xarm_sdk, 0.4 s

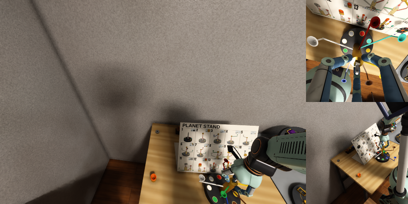R 272 -106 165, 2 0 -100, -21 -98 0, 27, tips 0 -21 146, 18 10 146, -19 10 146. Base. Camera 58 221 733, 79 10 -61, 12 -99 0
arm.set_servo_cartesian([272.0, -105.5, 165.1, 180.0, -0.9, -12.2])
arm.set_gripper_position(159)
arm.move_thumb(0.0, -20.9, 145.8)
arm.move_index(18.4, 10.4, 145.9)
arm.move_middle(-19.2, 10.4, 146.3)
base.move(0.0, 0.0, 0.0)

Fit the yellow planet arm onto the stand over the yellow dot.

arm.set_servo_cartesian([272.1, -105.6, 165.5, 179.9, -1.0, -12.2])
arm.set_gripper_position(177)
arm.move_thumb(0.0, -23.1, 145.8)
arm.move_index(20.7, 11.4, 146.1)
arm.move_middle(-21.3, 11.5, 146.3)
base.move(0.1, 0.0, 0.0)
